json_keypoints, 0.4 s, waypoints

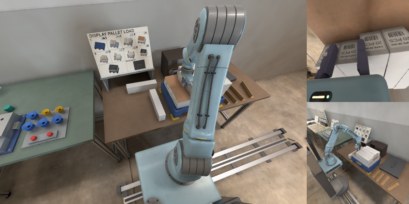R 494 -189 239, 0 0 -100, 100 0 0, 39. Base. Camera 10 163 771, 57 -17 -80, -29 -96 0
{"arm": {"points": [493.4, -189.7, 359.1, 464.1, -189.1, 239.1, 523.2, -189.2, 239.2]}, "base": [0.0, 0.0, 0.000]}

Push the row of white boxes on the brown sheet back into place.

{"arm": {"points": [559.7, -192.5, 359.0, 530.5, -191.9, 238.9, 589.6, -191.9, 239.1]}, "base": [0.0, 0.1, 0.000]}
